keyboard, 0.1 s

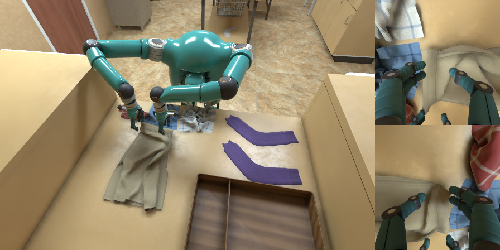R -307 806 690, 1 100 0, 18 0 98, 46, tips 0 -32 145, 12 31 146, -12 31 147. L -160 806 657, 0 100 -1, -18 -1 -98, 46, tips 0 32 145, 12 -31 146, -12 -31 146. Base. Camera 878, -4 77 64, 100 5 0

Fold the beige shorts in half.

R> r6 s1 x1 L> d2 r6 x1
